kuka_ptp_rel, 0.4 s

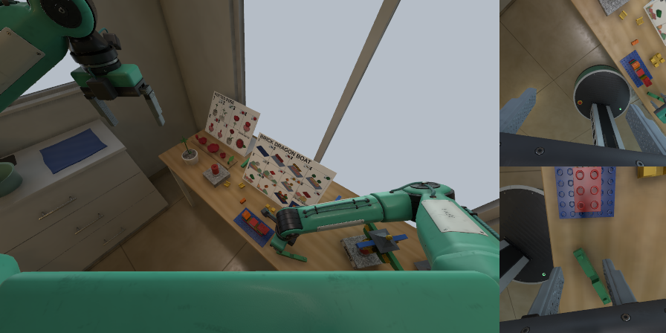R joints 57 38 -106 125 46 -78 39, 328 -121 116, 1 0 -100, 83 -56 1, 48. L joints 94 55 -64 113 104 -115 62, 490 286 578, 0 0 -100, 0 -100 0, 110. Torso joints 790. Base. Camera 132 0 826, 64 0 -77, 0 -100 0

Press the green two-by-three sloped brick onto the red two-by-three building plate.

R: PTP_REL {A1 -2.60, A2 10.81, A3 -7.63, A4 8.94, A5 -10.49, A6 2.69, A7 -5.38}
L: PTP_REL {A1 -0.11, A2 0.02, A3 -0.05, A4 0.01, A5 -0.11, A6 0.09, A7 -0.05}
SET_torso({t1 1.0})
